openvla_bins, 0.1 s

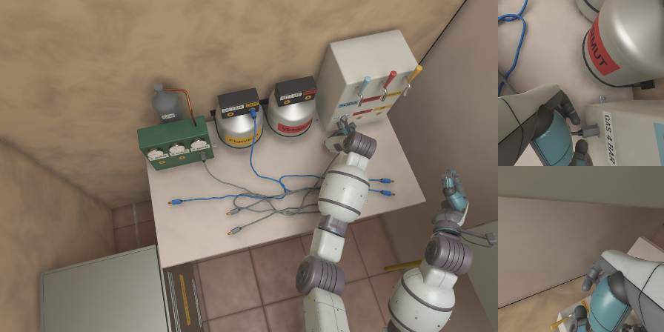R 577 9 946, -10 -99 12, 63 3 77, 17, tips 24 32 133, 25 85 136, 9 54 93. L 377 -142 1320, 45 -50 74, 62 -43 -66, 17, tips 25 -32 134, 26 -85 135, 9 -54 95. Base. Camera 1243, 0 -37 -93

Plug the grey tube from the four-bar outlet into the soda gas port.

128 128 128 128 128 128 36 128 128 128 128 128 128 128 128 128 126 134 120 128 128 128 38 128 128 128 128 128 128 128 128 128 128 128 128
